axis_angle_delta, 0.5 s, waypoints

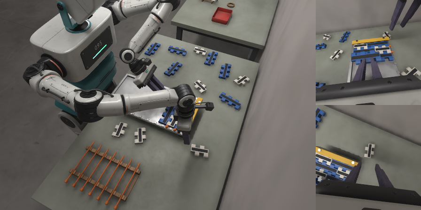R 618 -104 980, 14 4 -99, 25 -97 0, 53. L 435 56 971, 70 4 -71, 6 -100 1, 18. Base. Camera 716 -577 1827, -27 53 -80, 90 45 0

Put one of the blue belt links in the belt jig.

right position: 1.7 1.0 -6.1; rotation: 0.23 -0.76 0.61 1.8; gripper: 5.6
left position: -4.6 1.0 -2.3; rotation: 0.23 -0.16 -0.96 2.2; gripper: 0.0
base: 0.0 0.0 0.0
